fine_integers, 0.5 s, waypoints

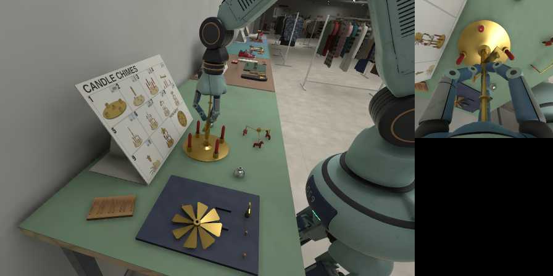R 407 -191 125, 0 0 -100, -99 11 0, 10, tips 0 -13 146, 13 4 146, -9 9 146. Base. Camera 440 390 423, -5 -84 -55, -100 1 8
40712,-19110,12537,-20939,23372,-45,1032,0,-1259,14602,1317,376,14644,-939,926,14609,0,0,0

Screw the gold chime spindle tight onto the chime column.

40707,-19100,12163,-20814,23476,-31,2006,0,-1713,14643,1695,645,14684,-1441,1121,14636,-9,-9,0
